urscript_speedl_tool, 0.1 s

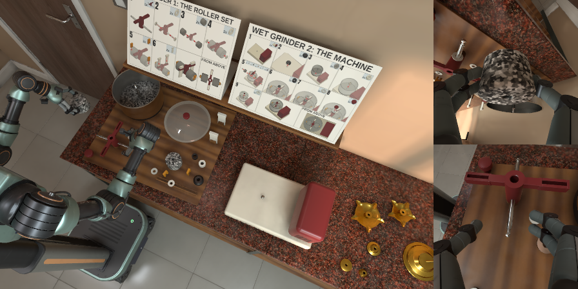R -418 1195 494, -63 77 10, 19 2 98, 70, tips 0 -44 144, 12 43 145, -12 43 145. L -647 1129 673, 50 86 7, -24 6 97, 68, tips 0 45 145, 12 -39 142, -12 -40 142. Base. Camera 1300, 0 92 38, 100 0 0

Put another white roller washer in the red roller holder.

speedl(in_tool([0.000, 0.000, 0.000, 0.00, 0.00, 0.00]), a=5) # right
rq_move(114) # right
set_thumb([0.000, 0.000, 0.000]) # right
set_index([0.000, 0.000, 0.000]) # right
set_middle([0.000, 0.000, 0.000]) # right
speedl(in_tool([0.000, 0.000, 0.000, 0.00, 0.00, 0.00]), a=5) # left
rq_move(148) # left
set_thumb([0.000, 0.000, 0.000]) # left
set_index([0.000, 0.000, 0.000]) # left
set_middle([0.000, 0.000, 0.000]) # left
set_base([0.000, 0.000, 0.00])
